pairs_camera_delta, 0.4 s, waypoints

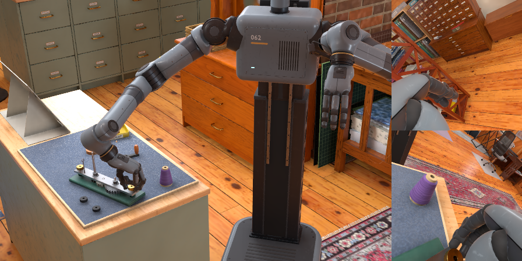R -223 191 1898, 2 89 46, 99 2 -10, 23, tips 17 28 123, 25 68 124, 6 66 124, -13 41 66. L 372 -44 1517, 4 89 45, 28 -45 85, 96, tips 17 13 122, 29 -106 123, 6 -107 125, -18 -107 121. Base. Camera 1094, -3 -89 -45

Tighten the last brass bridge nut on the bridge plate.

R: position x=+1 y=-1 z=+1 rotation rx=+0.9 ry=+22.8 rz=+11.5 grip=-18 thumb thumb_x=+2 thumb_y=+9 thumb_z=-3 index index_x=+0 index_y=-5 index_z=-1 middle middle_x=+0 middle_y=-3 middle_z=-1 ring ring_x=+0 ring_y=+0 ring_z=-5 | L: position x=+0 y=-1 z=+1 | base forward=+0 left=+0 turn_left=-0.1
